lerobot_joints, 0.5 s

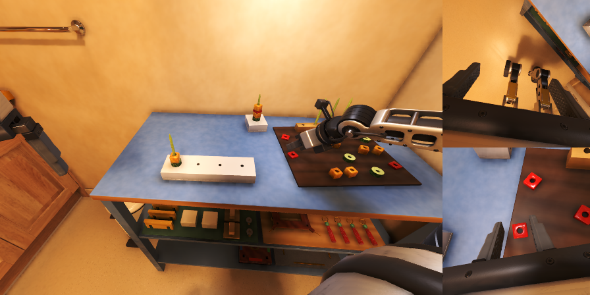R joints 81 102 -99 117 -116 39 31, 406 -466 880, 61 -3 -79, -6 -100 0, 41. L joints 109 45 -88 108 -72 101 -115, 397 169 1054, 0 0 -100, 0 -100 0, 110. Torso joints 372. Camera 116 -37 1254, 68 -34 -65, -44 -90 0
{"right_j1.pos": 81.5, "right_j2.pos": 101.8, "right_j3.pos": -99.4, "right_j4.pos": 117.4, "right_j5.pos": -115.8, "right_j6.pos": 38.8, "right_j7.pos": 30.8, "right_grip.pos": 37, "left_j1.pos": 109.5, "left_j2.pos": 44.7, "left_j3.pos": -87.6, "left_j4.pos": 108.0, "left_j5.pos": -71.6, "left_j6.pos": 100.8, "left_j7.pos": -114.7, "left_grip.pos": 100, "t1.pos": 372.5}

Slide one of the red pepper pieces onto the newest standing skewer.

{"right_j1.pos": 79.1, "right_j2.pos": 98.8, "right_j3.pos": -103.8, "right_j4.pos": 115.9, "right_j5.pos": -126.1, "right_j6.pos": 34.9, "right_j7.pos": 42.1, "right_grip.pos": 33, "left_j1.pos": 109.5, "left_j2.pos": 44.7, "left_j3.pos": -87.6, "left_j4.pos": 108.0, "left_j5.pos": -71.6, "left_j6.pos": 100.8, "left_j7.pos": -114.7, "left_grip.pos": 100, "t1.pos": 372.5}
